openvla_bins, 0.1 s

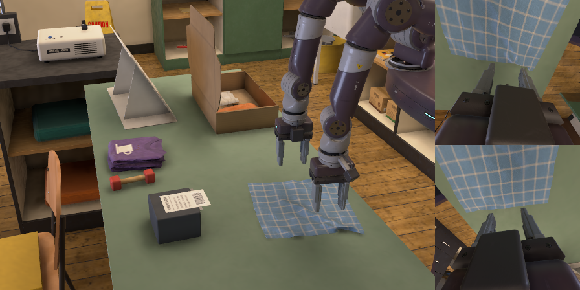R 209 40 1486, 1 88 47, -99 7 -11, 57. L 274 145 1298, 3 89 46, 99 -8 9, 54. Base. Camera 815, -1 -89 -47

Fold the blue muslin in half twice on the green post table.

128 128 128 128 128 128 154 121 127 127 128 128 129 153 128 128 128
